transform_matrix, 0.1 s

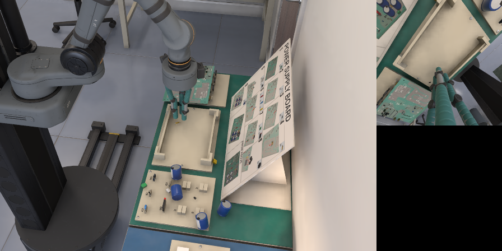R 494 36 851, 0 0 -100, -11 -99 0, 16. Base. Camera 655 -861 1775, -10 67 -73, 99 15 0
matrix: 0.993 -0.114 0.002 0.494 -0.114 -0.993 -0.003 0.036 0.002 0.002 -1.000 0.851; gripper: 0.016
base: 0.000 0.000 0.000

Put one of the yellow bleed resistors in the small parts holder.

matrix: 0.999 0.034 0.002 0.493 0.034 -0.999 -0.002 0.036 0.002 0.002 -1.000 0.851
